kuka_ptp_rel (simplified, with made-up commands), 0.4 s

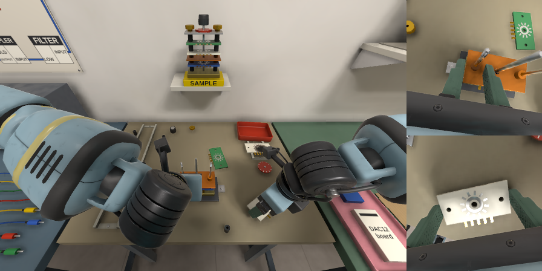R joints 145 47 -123 137 -99 62 55, 391 -177 29, 14 9 -99, 56 -83 0, 97. L joints 137 20 -108 136 -125 89 120, 430 58 85, 64 -1 -77, -1 -100 1, 28. Torso joints 347. Base. Head 0 43. Camera 218 -1 443, 73 0 -68, 0 -100 0

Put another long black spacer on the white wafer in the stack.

R: PTP_REL {A1 5.65, A2 -12.25, A3 8.69, A4 -2.58, A5 11.57, A6 3.72, A7 18.01}
R: GRIP(87.3)
L: PTP_REL {A1 2.44, A2 15.83, A3 -1.04, A4 -0.88, A5 2.88, A6 -12.06, A7 -20.66}
